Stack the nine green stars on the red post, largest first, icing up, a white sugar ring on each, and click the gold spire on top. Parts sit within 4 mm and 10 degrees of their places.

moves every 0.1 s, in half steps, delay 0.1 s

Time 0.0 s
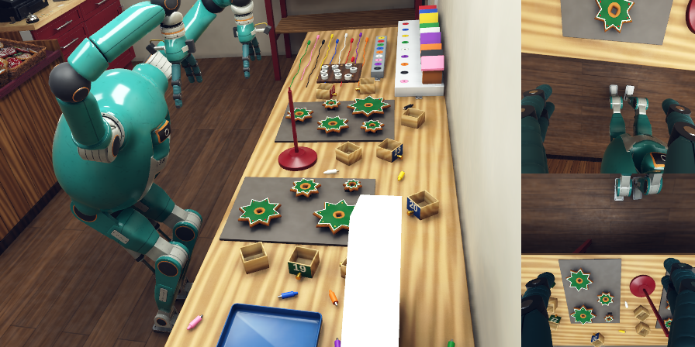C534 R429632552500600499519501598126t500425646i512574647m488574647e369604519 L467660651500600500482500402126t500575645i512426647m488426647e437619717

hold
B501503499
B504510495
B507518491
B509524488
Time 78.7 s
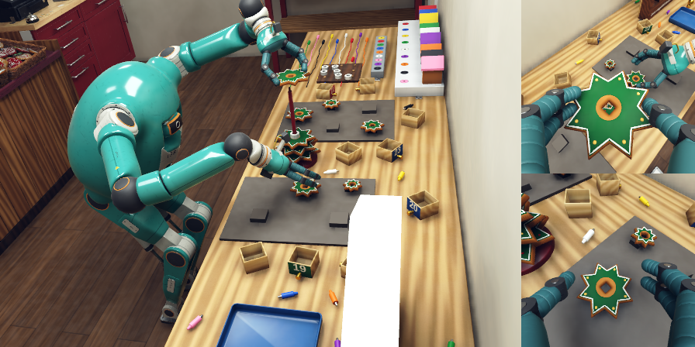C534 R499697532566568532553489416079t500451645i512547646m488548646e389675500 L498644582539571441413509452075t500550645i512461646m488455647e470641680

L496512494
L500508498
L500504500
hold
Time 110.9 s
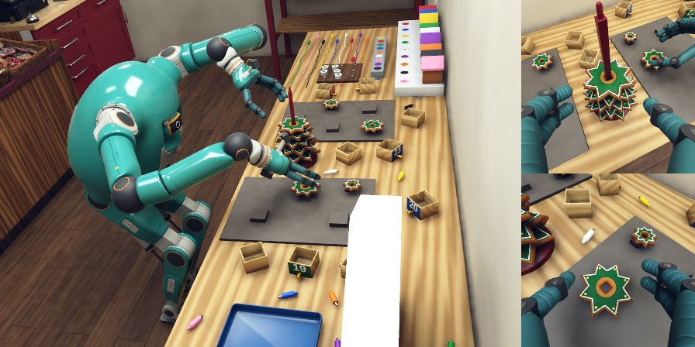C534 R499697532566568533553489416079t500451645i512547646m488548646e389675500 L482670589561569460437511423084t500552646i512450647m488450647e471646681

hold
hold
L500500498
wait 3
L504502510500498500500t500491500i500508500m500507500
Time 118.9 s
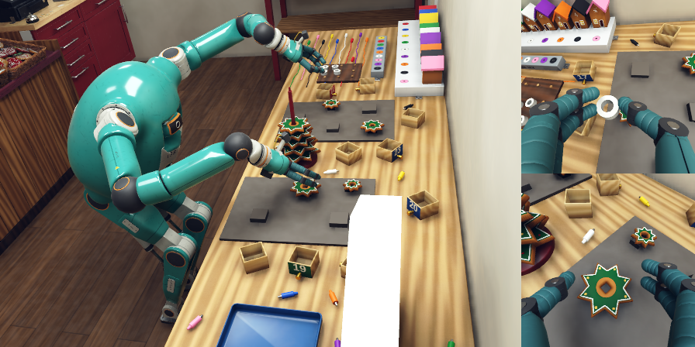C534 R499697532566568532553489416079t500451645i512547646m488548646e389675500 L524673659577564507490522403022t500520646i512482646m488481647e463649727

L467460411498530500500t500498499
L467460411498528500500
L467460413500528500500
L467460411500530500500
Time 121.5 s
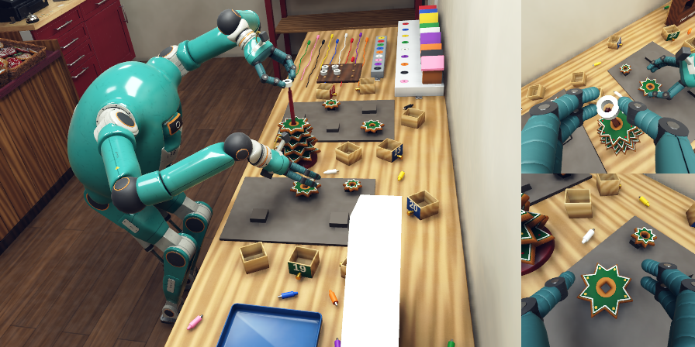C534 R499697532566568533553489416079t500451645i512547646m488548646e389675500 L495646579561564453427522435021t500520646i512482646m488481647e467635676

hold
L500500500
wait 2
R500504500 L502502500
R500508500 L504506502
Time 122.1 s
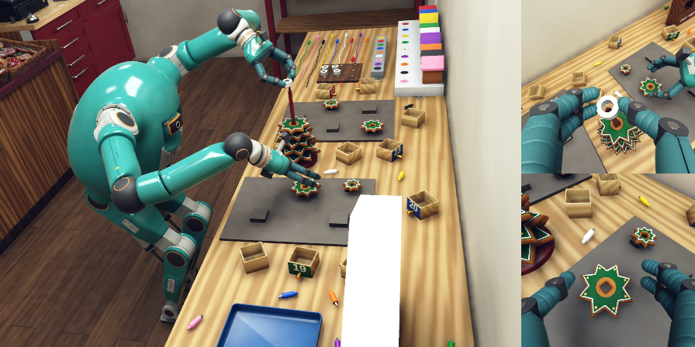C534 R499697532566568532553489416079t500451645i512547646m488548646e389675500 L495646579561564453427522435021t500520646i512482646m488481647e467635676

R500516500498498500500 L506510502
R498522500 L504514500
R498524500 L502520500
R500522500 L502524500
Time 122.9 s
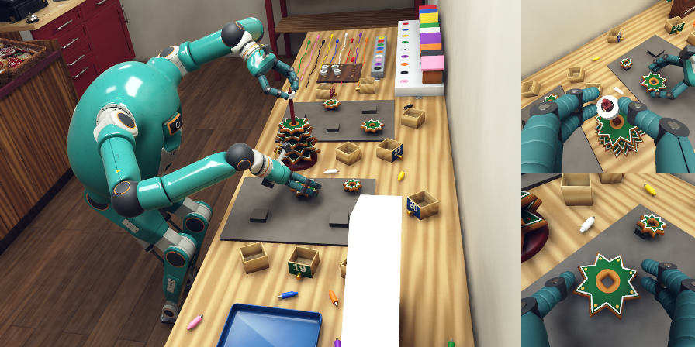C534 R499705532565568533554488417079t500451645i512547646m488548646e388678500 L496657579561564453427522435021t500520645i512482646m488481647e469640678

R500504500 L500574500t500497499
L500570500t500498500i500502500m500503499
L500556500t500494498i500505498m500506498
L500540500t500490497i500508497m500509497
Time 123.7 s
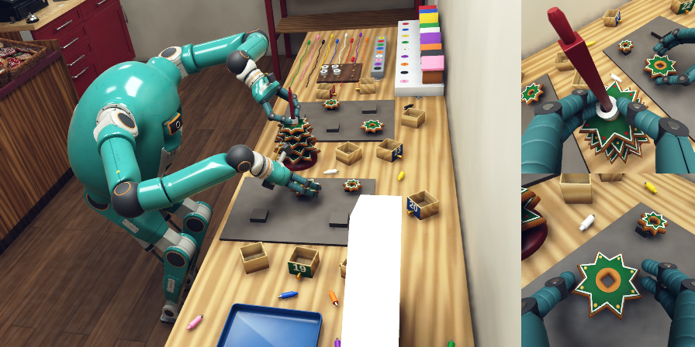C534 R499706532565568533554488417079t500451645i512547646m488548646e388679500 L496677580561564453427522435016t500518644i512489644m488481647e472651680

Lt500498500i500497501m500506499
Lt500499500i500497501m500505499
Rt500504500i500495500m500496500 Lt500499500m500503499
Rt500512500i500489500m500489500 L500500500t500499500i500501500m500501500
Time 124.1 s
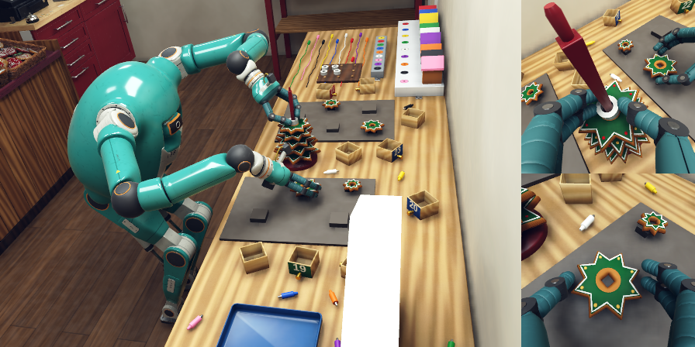C534 R499706532565568533554488417079t500451645i512547646m488547646e388679500 L496677579561564453427522435019t500519645i512486645m488481647e472651680

Rt500505500i500496500m500496500 L500502500t500500499m500499500
Rt500500501i500498500m500498500 Lt500501499i500500499m500498499
Rt500504500i500496500m500496500 Lt500503500i500497500m500497500
Rt500509499i500493500m500493500 Lt500504500i500495500m500496500
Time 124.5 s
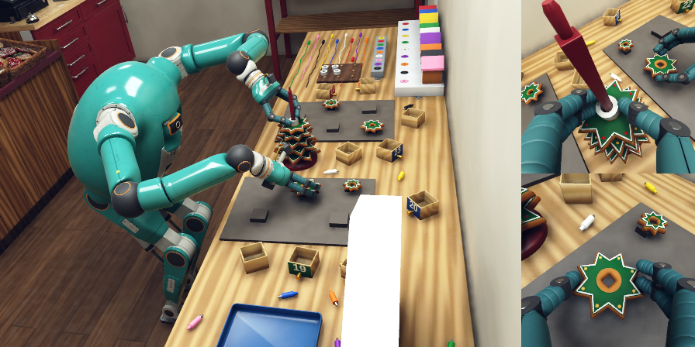C534 R499706532565568533554488417067t500457646i512541646m488541646e388679500 L496677579561564453427522435020t500520645i512487645m488479647e472652680

Rt500502499i500497500m500497500 L500498500t500507501i500488501m500493500
Rt500503500i500498500m500496500 L498494502t500506501i500489501
Rt500510499i500493499m500490499 L496488504i500491501
Rt500518497i500488498m500485498 L486482510t500503500m500499500
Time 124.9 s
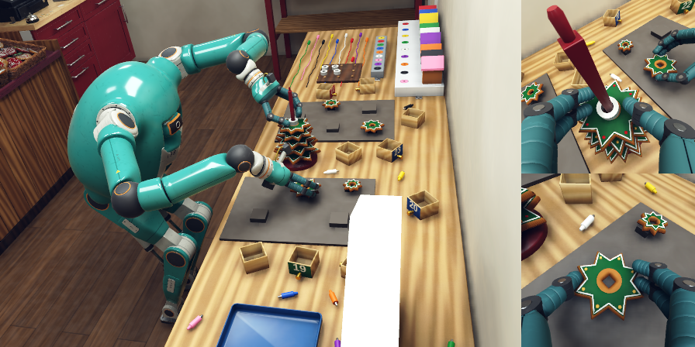C534 R499706532565568533554488417060t500460645i512536646m488539647e388679500 L496677580561564453427522435035t500527646i512476646m488473647e472651680

L477478521
Rt500514498 L467474533
Rt500508499i500500501m500487499 L461474545i500499500
R500496500t500504500i500504501m500489499 L472478561
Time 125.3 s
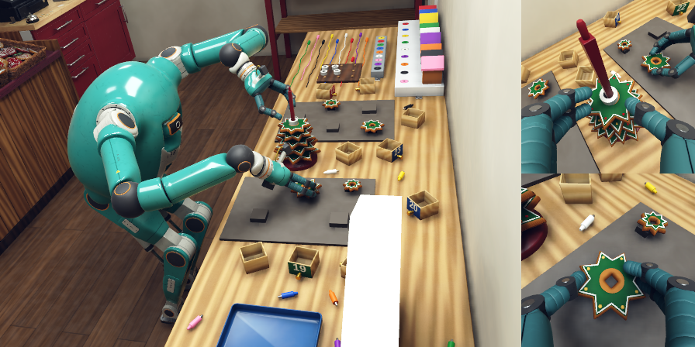C534 R499706532565568533554488417051t500465645i512525645m488541647e388679500 L490671585561564453427522435039t500529645i512473646m488472647e472648683

R500492500t500503500i500505501m500490499 L484480571
R502486500t500502500i500505501m500491499 L494482574
R500482500t500502500i500504501m500492500 L498486572
R500478500t500502500i500503501m500493500 L500490554
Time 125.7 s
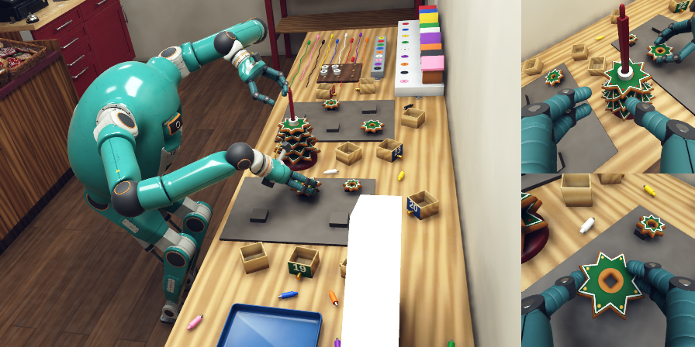C534 R499704532565568533554488417055t500463646i512530646m488540647e388678500 L487667601561564453427522435040t500529645i512473646m488472647e471646696

R500478500i500503500 L501492534
R500484500t500502499m500494499 L500496516
R500492500
R500496500
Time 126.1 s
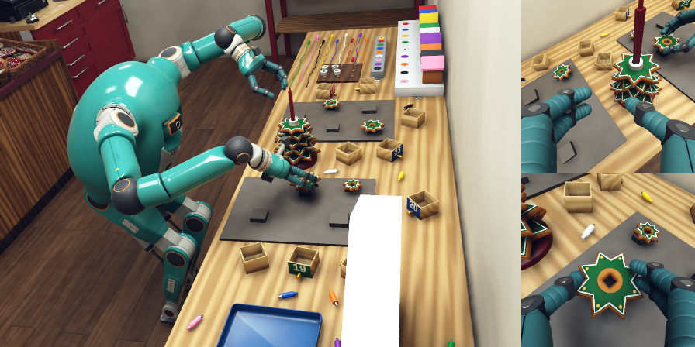C534 R499700532566568532554488417058t500461646i512533646m488539647e389676500 L487666608561564453427522435040t500529645i512472646m488472647e470646705

Rt500505500i500498500m500492500
Rt500508499i500496499m500491499
Rt500509499m500490499
R500498502t500507499i500498500m500492499 L500500502
R500490506t500505499i500501500m500493499 L504502510500498500500
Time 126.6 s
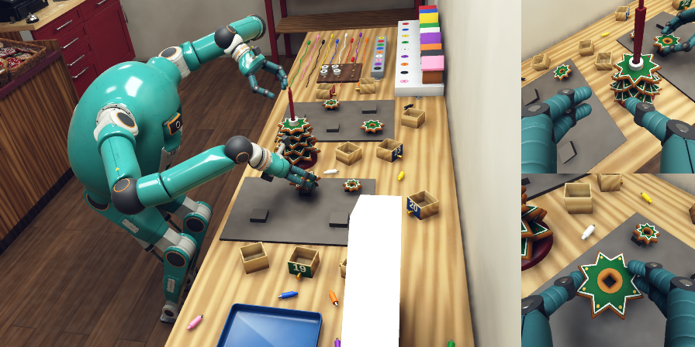C534 R499700532566568532554488417055t500462645i512531646m488539647e389676500 L487666607561564453427522435040t500529645i512472646m488472647e470646705

R498476512t500503500i500502501m500494499 L511506522500492500500
R499456520i500503500 L521512541500486500500
R497438528500498502500t500502500m500494499 L528516557500482500500e489500542
R497420538498496502500i500502500m500495500 L534520573500476500500
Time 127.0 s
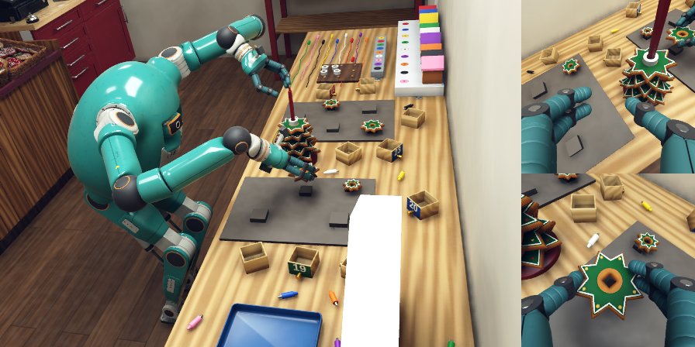C534 R499693535565568533554488417057t500462646i512532646m488539647e390674500 L490668614564564458432522430040t500529645i512472646m488472647e470646709

R497408544t500504500i500500501m500494500 L541522583500472500500
R495408546500498500500t500506499i500498500m500492499 L543524587500470500500
R495406544500498500500t500507499i500497500m500491499 L543522585500470500500
R497406542500496502500m500492499 L543522585502470500500
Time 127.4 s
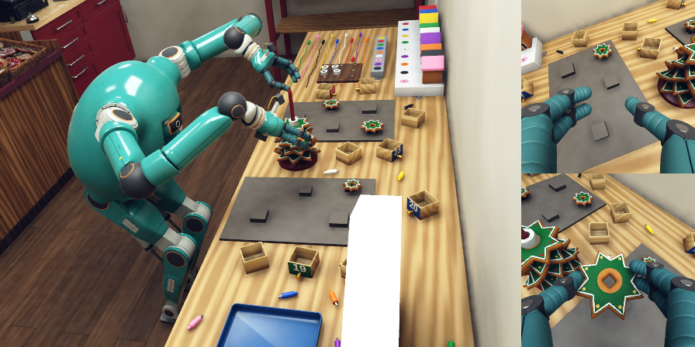C534 R498673545564569533556488418057t500462645i512532646m488539647e397667502 L499672633572564472448522417040t500529645i512472646m488472647e466648721

R497406544t500505500i500499500m500493499 L543524587502470500500
R495412548498498502500t500503500i500501500m500494499 L543524587500470500500
R496422550498498500500i500502500 L543522587500470500500e473500545
R496436554t500502500m500495500 L543522587500470500500
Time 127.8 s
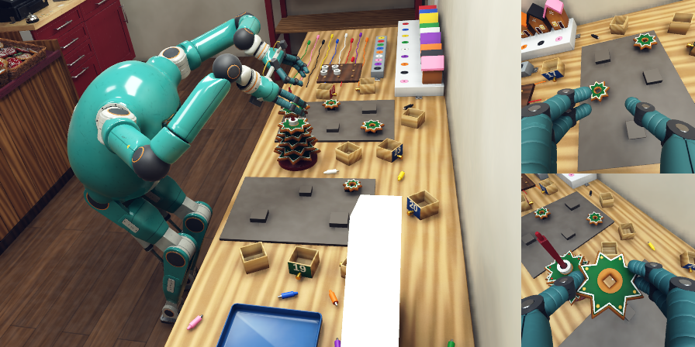C534 R497653555563570534557488419057t500462646i512532646m488539647e406658507 L509678652576564489468522408040t500529645i512472646m488472647e461650731

R496456558500498500500i500502500 L543522587500470500500
R494474566 L543522585500470500500
R494488570t500504499i500500501m500494499 L545522587500472500500
R496498562t500505499i500499500m500492499 L543524585500472500500
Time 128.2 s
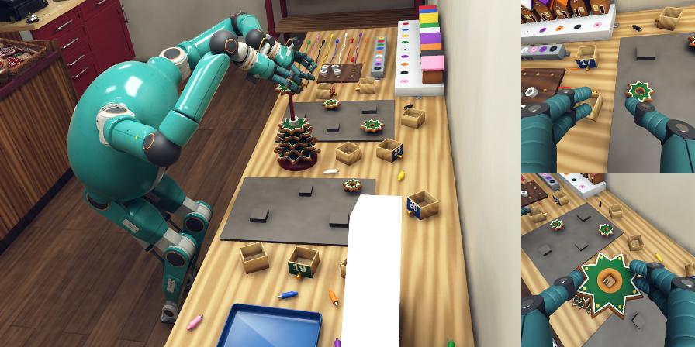C534 R496644569563570534558488420058t500461646i512533646m488539647e414652513 L518683672576564506490522403040t500529645i512472646m488472647e456651739

R496504552t500506499i500498500 L543524585500470500500
R497510534m500493499 L545522585500470500500
R499514520t500504500 L545522585502470500500
R500512508t500503500i500501500m500494500 L543522585502472500500
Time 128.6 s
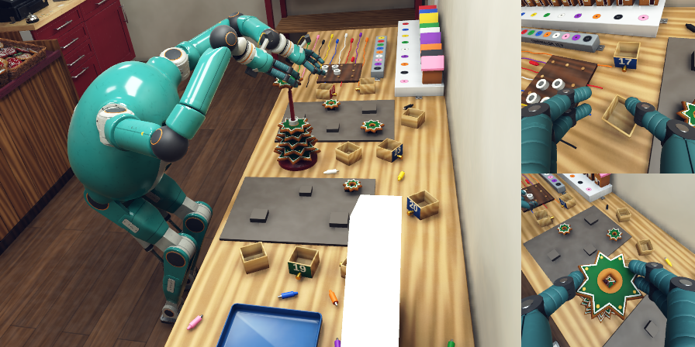C534 R495645578563570534558487420057t500462645i512532647m488539647e418652517 L528688692573565523512522403040t500529645i512472646m488472647e452653744

R500508502 L543524585500472500500e494502506
R500504500t500503500i500502500m500495500 L543522583500474498500
L540522579500476498500
Rm500494499 L536524577500482500500
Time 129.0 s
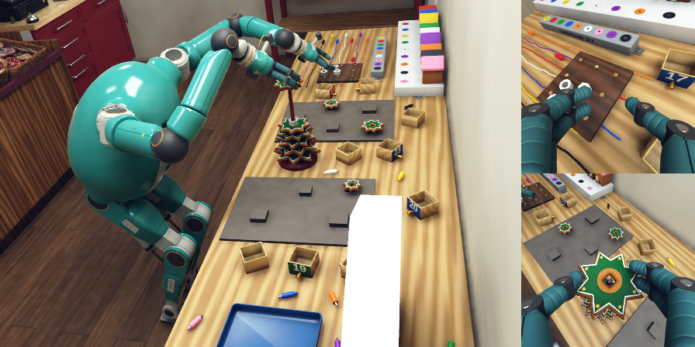C534 R495647579563570535558488420058t500461646i512533647m488539647e418653517 L538693710567564538532522408040t500529645i512472646m488472647e451654745

Rt500505499i500499500m500493499 L534524569500488500500
Rt500506499i500498500m500492499 L528522557
Rm500493499 L521520545
L515514532
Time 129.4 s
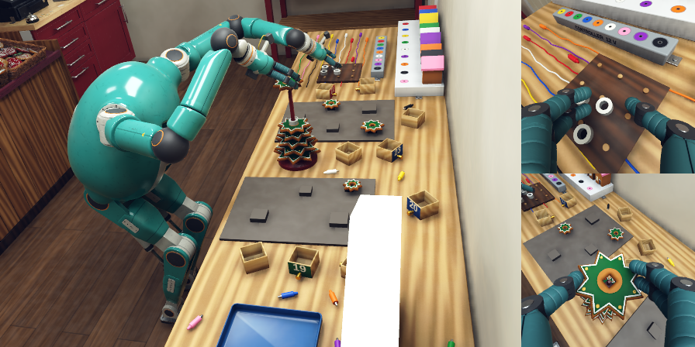C534 R495647579563570535558488420057t500462645i512533647m488539647e418653517 L545698725563564543539522410040t500529645i512472646m488472647e451657747

Rt500504500i500501500m500494500 L511508520
Rt500503500 L504504508
Rt500502500m500495500
Ri500501500
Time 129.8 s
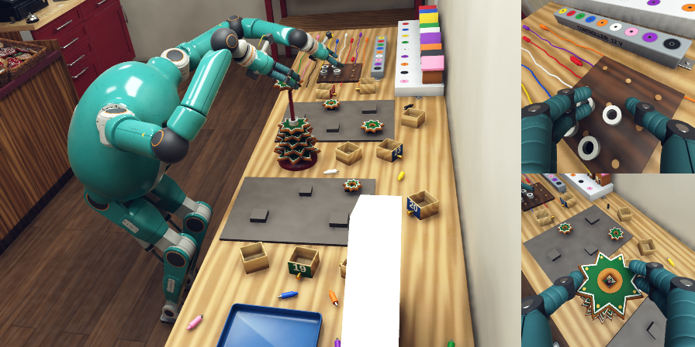C534 R495647579563570535558488420057t500462646i512533647m488539647e418653517 L547700729563564543538522410040t500529645i512472646m488472647e450657748

hold
Rt500504500m500494499 L500502500
R500502500500502502500i500499500m500493499 L500506500
R502504500498502504500t500505499 L500512500
R504508502 L500520498
R504512502498500502500t500504499 L498526498
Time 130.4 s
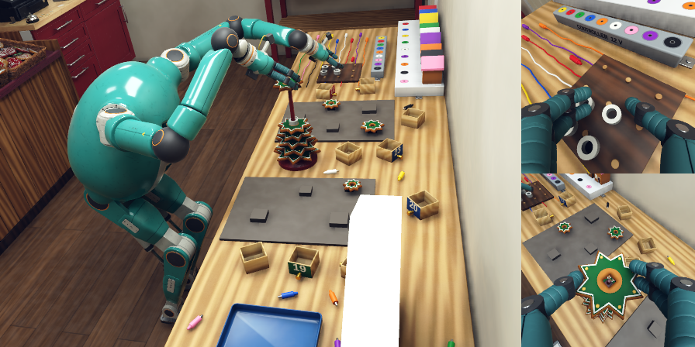C534 R495647579562571534558488419057t500462646i512533647m488539647e419652518 L546701729563564543539522410040t500529645i512472646m488472647e450658748

R502514500t500503500m500494499 L498526500
R500514500i500501500 L500524502
R498516500t500503500m500495500 L500518500
R500516500 L500512500
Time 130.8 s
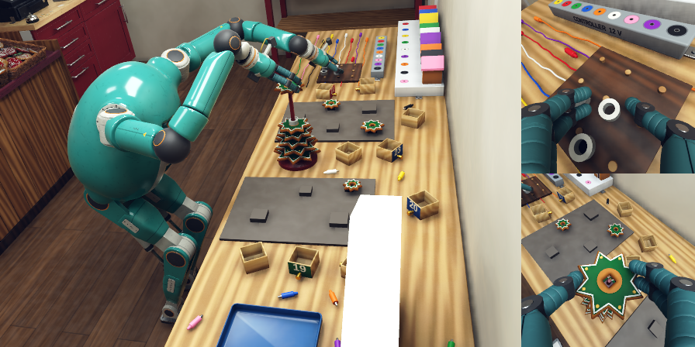C534 R496650579561572533558488419057t500461646i512532647m488539647e419654517 L546706728563564543539522410040t500529645i512472646m488472647e450660748

R500510500t500505500m500494500
R500506500i500499500m500493499
R500504500t500505499
hold
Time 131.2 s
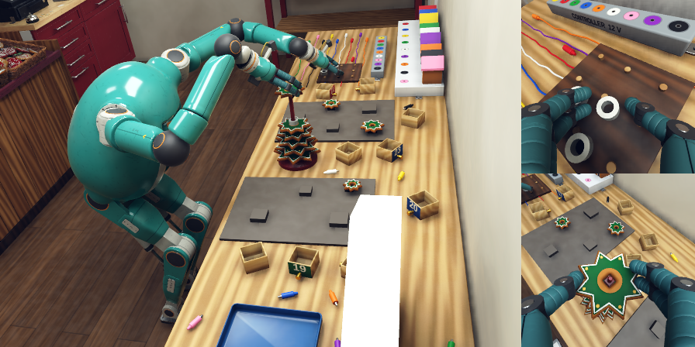C534 R496653579561572533558488419057t500462646i512533647m488539647e418655517 L546708728564564543539522410039t500529645i512472646m488472647e450660748

Rt500504500m500494500
Rt500503500i500501500
Rt500502500m500495500 Lt500496500i500504500m500505500
R500510500i500502500
R500524500i500501500m500495499 Lt500496500i500504500m500505500
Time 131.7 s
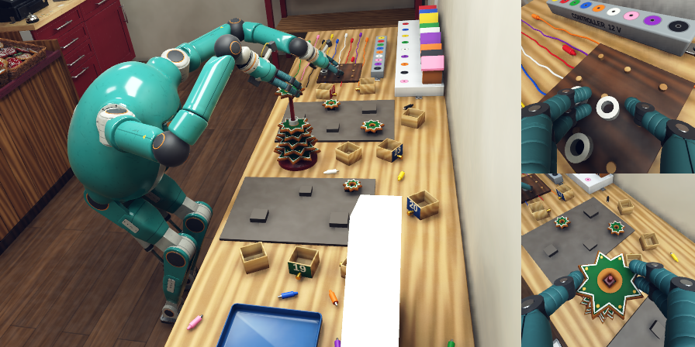C534 R496653579561572533558488419057t500462646i512533647m488539647e418655517 L546708728564564543539521410038t500528645i512473646m488473647e450660748

R502542500t500504500m500494499 Lt500496500i500504500m500505500
R500558500t500505499i500498500m500492499 Lt500496500i500504500m500505500
R500566500t500506499 Lt500496500i500504500
R500564500m500493499 Lt500496499i500503499m500504499
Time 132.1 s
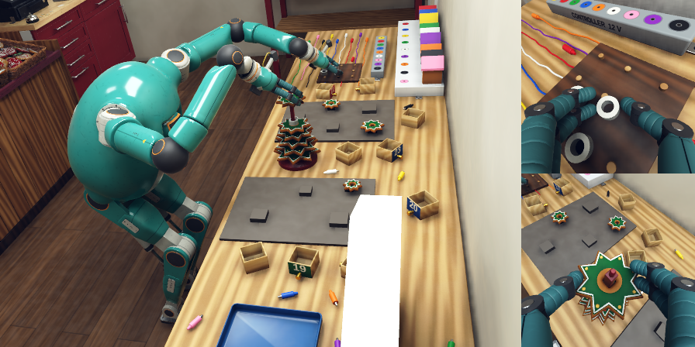C534 R496662579561572533558488419058t500461646i512533647m488539647e416660514 L546708728564564543538522410027t500523645i512478646m488479647e450660748

R500552500t500505499 Lt500490497i500508498m500509497
R500538500t500503500i500501500m500494500 Lt500490497
R500522500 Lt500493498i500505499
R500512500500502502500t500502500m500495500
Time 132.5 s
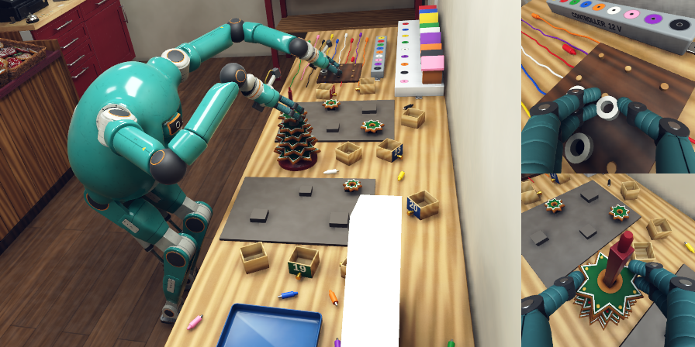C534 R496673579561572533558488419057t500462645i512532647m488539647e414666512 L546708729563564543538522410018t500518644i512485645m488481646e450660748

Ri500501500m500495499 Lt500497499i500499500m500507498
R500500500500500500500 Lt500498500i500498501m500506499
Rt500504500m500494499 L500496500t500499500i500497501m500505499
Ri500499500 L500490500
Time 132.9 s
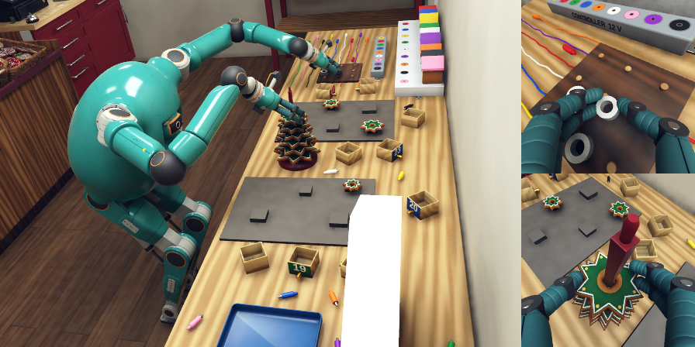C534 R496675579561572533557488419058t500461646i512533647m488539647e414666512 L546708729563564543539522410018t500519645i512486645m488481647e450660748

R500500500t500505499m500493499 L500482500t500499500i500498501m500504499
L500476500
L500472500
Rt500504500m500494500 L500472500i500499500m500503499
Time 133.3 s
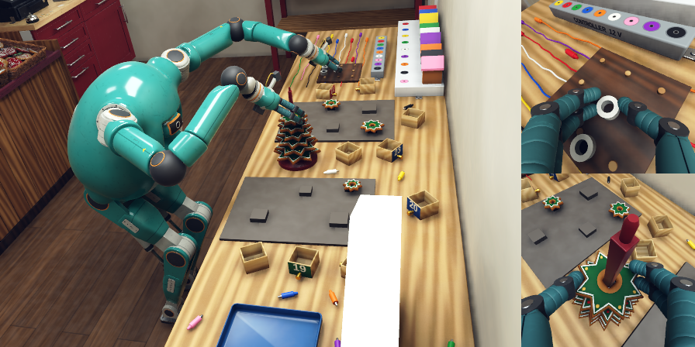C534 R496675579561572533557488419057t500462646i512532647m488539647e414666512 L546704728564564543538522410021t500520645i512483646m488481647e450659748

Rt500503500i500501500 L500478500t500499499i500498500
Rm500495500 L500488500m500502499
L500494500
Lt500498499i500501500m500503499
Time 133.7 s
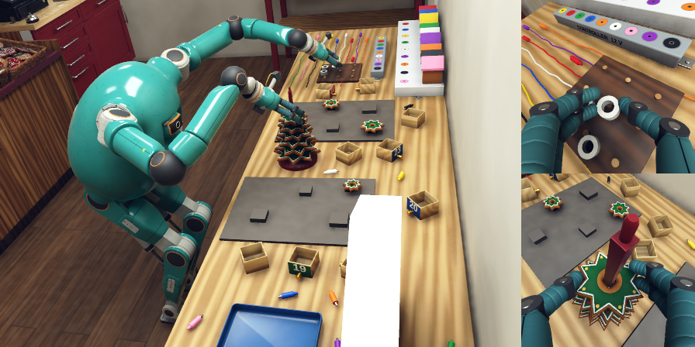C534 R496675579561572533557488419057t500461646i512533647m488539647e414666512 L546700728563564543538522410022t500520645i512482646m488482647e450658748

Rt500504500m500494499 Lt500495499i500503500m500506499
Ri500499500 Lt500493498i500505499m500507498
Rt500503500m500495500 L500500498t500493498m500507498
Rt500501500i500499500m500498500 L496496490500502500500t500495499i500502499
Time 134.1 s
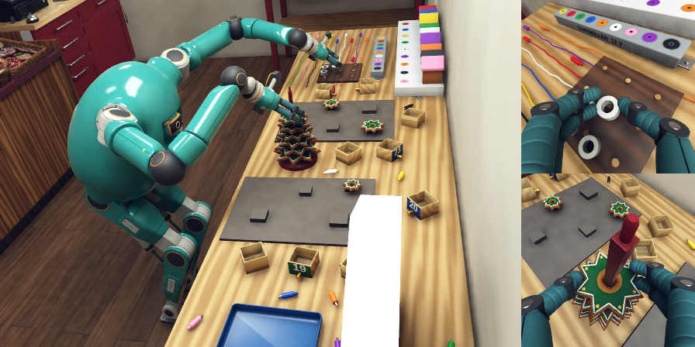C534 R496675579561572533557488419058t500461646i512533647m488539647e414666512 L546699728563564543539522410019t500519645i512484646m488482647e450658748

R500502500t500499500i500501500m500501500 L491490476500506500500t500497499i500499500m500506498
Rt500498500i500503500m500502500 L485482456500512500500t500498500m500505499e496484500
Rt500496500i500505500m500504500 L478476439500516500500t500499500i500498501m500504499
Rt500495500i500506500m500505500 L472468423500520500500t500499500i500498501
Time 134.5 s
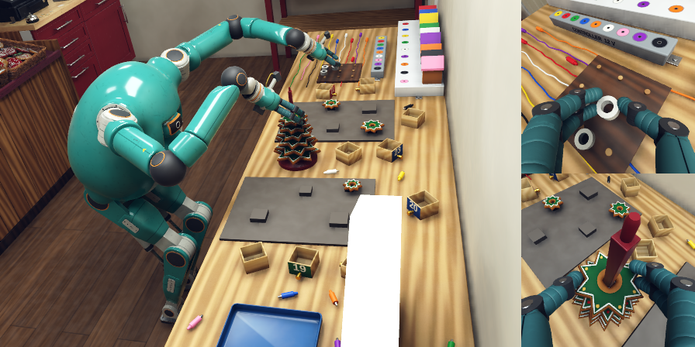C534 R496675579561572533557488419060t500460646i512533647m488541647e414667512 L544697723565564540534522409019t500519645i512485645m488481647e449656748

R500498500t500493500i500511500m500506500 L469464415500524500500t500499500i500498501m500503499
R498494500i500510500m500503500 L469462409500524500500i500498500
R496490498 L469462409500524500500t500499500
R488486492 L469462409500524500500
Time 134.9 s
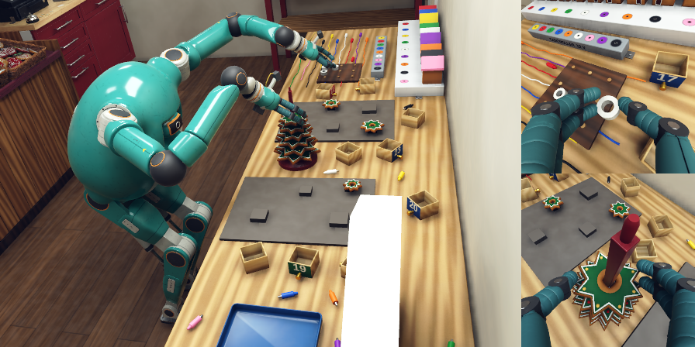C534 R496675579561572533557488419074t500454646i512543647m488546647e414666512 L538690704571564528518522404021t500520646i512483646m488481647e450654746

R478480485 L467462409500524500500
R467474473 L467462409500526500500m500502499
R465468463500502500500e459476473 L469462409500526500500e521484471
R472462449500508498500 L469464409500524502500t500499499i500499500
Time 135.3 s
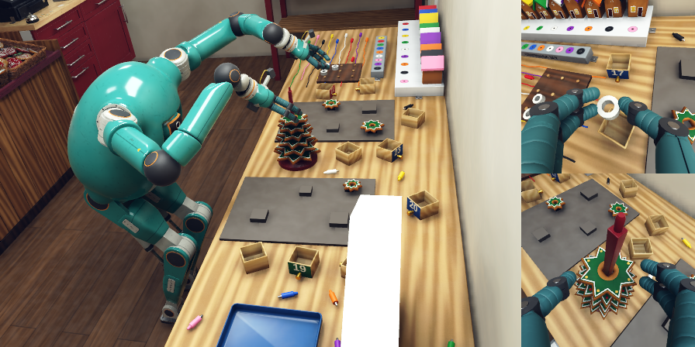C534 R491670576561572533557488419076t500453646i512546647m488546647e410664509 L531681684576564514500522402022t500521646i512482646m488482647e454652742

R486458434500512498500 L469462409500524502500m500502500
R506468428500514500500 L469464409500524500500
R524480427500516498500 L469462409500524500500t500497499i500501500m500503499
R540506439498518496500 L469462411500526500500t500495499i500503500m500505499
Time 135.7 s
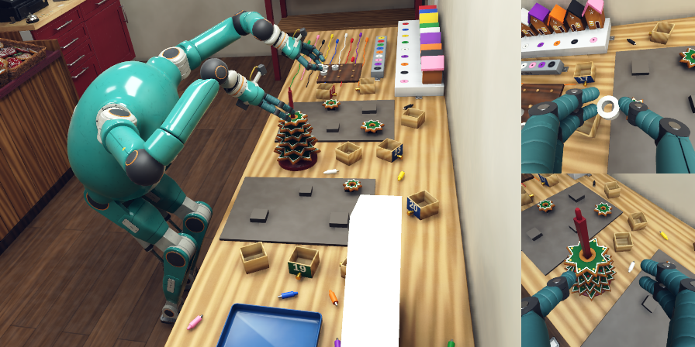C534 R488662562564571528550488415076t500453646i512546647m488546647e402659505 L524673663577564500482522404022t500521645i512481646m488481647e460649734

R552532448498518498500 L469462409498526500500m500506498
R563554456500518498500 L469462409498524500500e520480449
R569566462500518496500 L469464411500524500500t500497500m500505499
R569572464498518496500 L469464409500526500500t500498499i500499500m500504499
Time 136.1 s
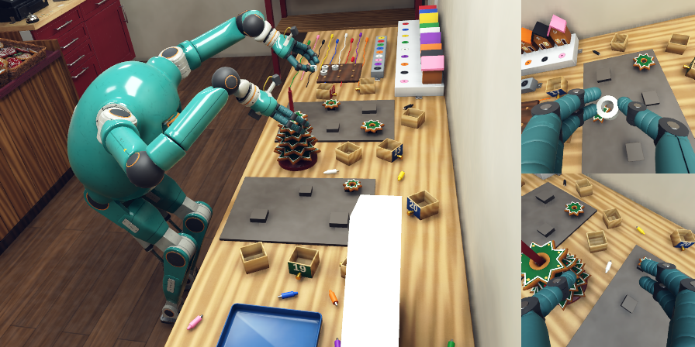C534 R499668550569570518538486409076t500453646i512546647m488546647e402662505 L517664643575564485464522409019t500519645i512484646m488482647e465646723

R569572466498518496500 L469462409500526500500t500499499
R569570466498518498500 L471462411500524500500i500498500m500503499
R567564464498516498500 L469462409500524500500t500499500
R563558460498512498500 L469462407498526500500
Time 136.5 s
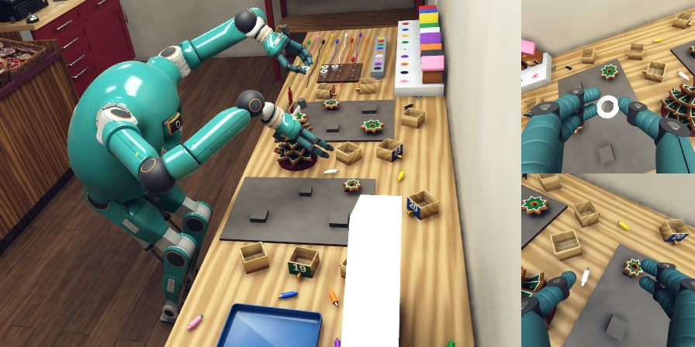C534 R515683542572569508526485405076t500453646i512546647m488546647e409669508 L510656622571564472447522418021t500520645i512483646m488481647e468642709

R557550458498508498500 L469462409498526500500
R549536460500504498500 L469464411500524498500
R539526465500502498500 L471466413500520498500
R525516473 L471474417500516500500
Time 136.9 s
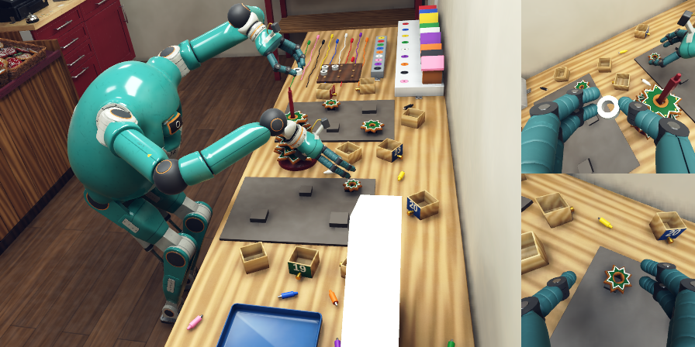C534 R527695533573569503520484403076t500453646i512546647m488546647e415674513 L503648601565564459433522429021t500520646i512482646m488482647e469638695

R515510484 L474480423500512500500
L478490437i500499500m500502499
R502500500 L482500451
L489506466
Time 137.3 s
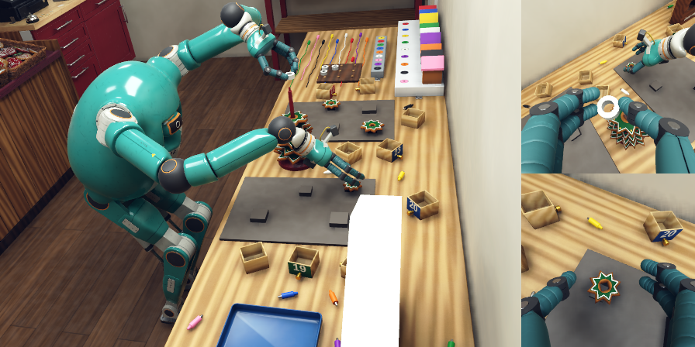C534 R531697528573568503519484403076t500453646i512546647m488546647e417675515 L497643584561564453427522436022t500520646i512482646m488482647e468635680

L493512480t500499500
L498512492
L500510498t500498499
hold
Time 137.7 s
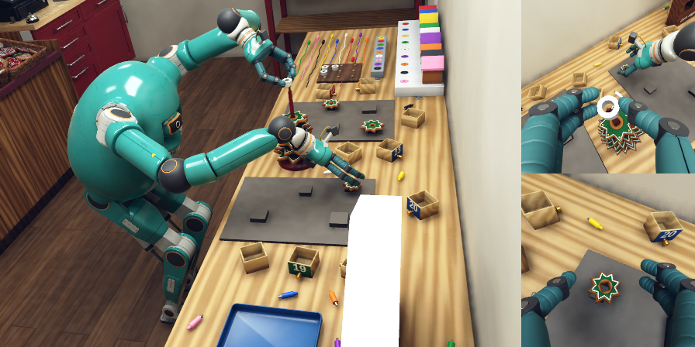C534 R531697529573568503519484403076t500453646i512546647m488546647e417675515 L495645579561564453427522435022t500521646i512481646m488481647e467635675

hold
Li500501500m500503499
Lt500496499i500502500m500505499
Rt500504500i500496500m500497500 Lt500495499i500503500
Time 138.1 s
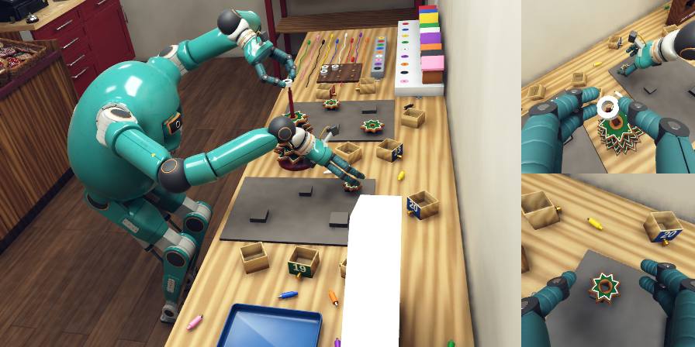C534 R531697529573568503519484403076t500453646i512546647m488546647e417675515 L495646579561564453427522435022t500520645i512481646m488481647e467635676

Rt500506500i500494500m500495500 L502502502
Ri500496500m500497500 L504504502t500497499i500501500
Rt500502500i500497500m500498500 L504508502t500499500i500499500m500504499
Rt500504500i500495500m500495500 L504512500
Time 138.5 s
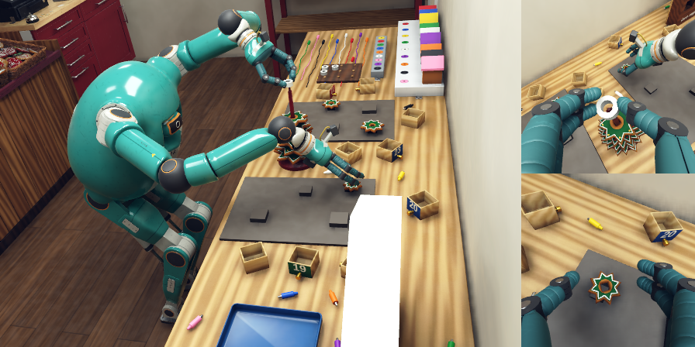C534 R531697529573568503519484403068t500457646i512542647m488543647e417675515 L496646579561564453427522435019t500519645i512484646m488481647e467636676

Rt500504500 L502516500t500499500m500503499
Rt500505500i500495500m500495500 L500520500t500499499i500499500
Rt500505499i500496500m500496499 L500524500i500499500
Rt500512498i500490499m500490499 L500532500
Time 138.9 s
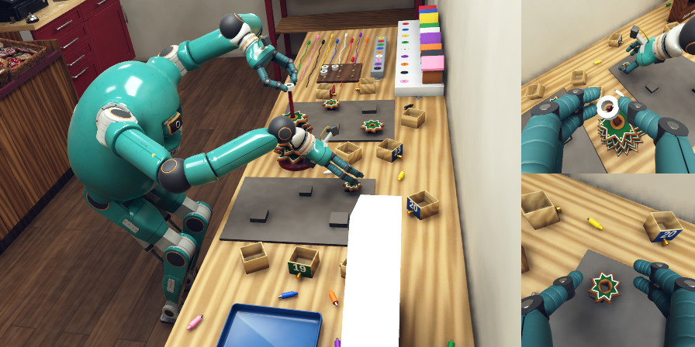C534 R531697529573568503519484403059t500461646i512537647m488538647e417675515 L496650580561564453427522435021t500520646i512483646m488481647e468638677

Rt500501500i500499500m500499500 L500546500t500499500
Rt500497500i500502500 L500558500
L502562500t500498500m500503499
L500556500
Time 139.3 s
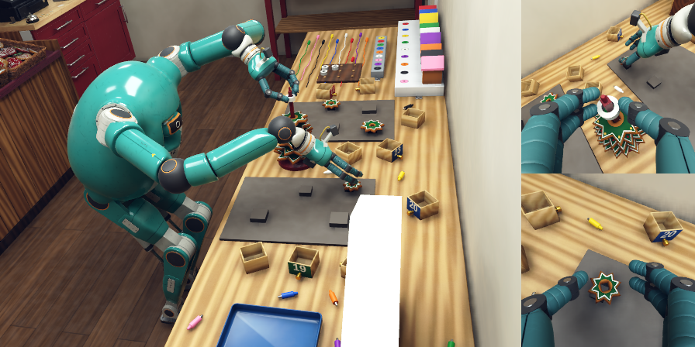C534 R531697529573568503519484403051t500466645i512534646m488534647e417675515 L496660580561564453427522435022t500521646i512482646m488481647e470643678

L500544500
L500534500
L500520500t500499499
L500510500
